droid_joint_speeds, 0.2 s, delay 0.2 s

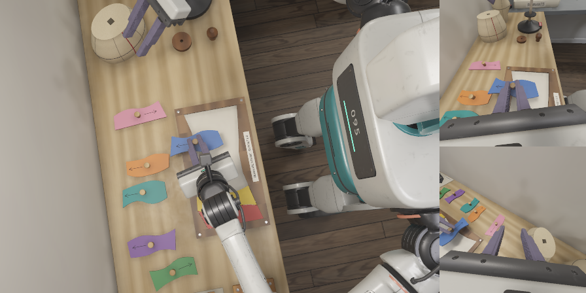R joints 41 55 -16 112 -111 83 5, 553 -293 204, 60 31 -74, 46 -89 0, 46. L joints 81 34 -95 107 -96 39 -3, 454 -57 83, 15 -68 -72, -97 -25 4, 14. Torso joints 326. Base. Camera 409 109 1039, -2 -15 -99, -99 15 -1

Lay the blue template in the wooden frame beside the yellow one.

[0.04, -0.01, -0.01, -0.01, 0.01, 0.03, 0.00, 0.64, -0.11, 0.66, -0.08, 0.29, 0.37, -0.10, -0.64, 1.00, -0.010, 0.000, 0.000, 0.00]
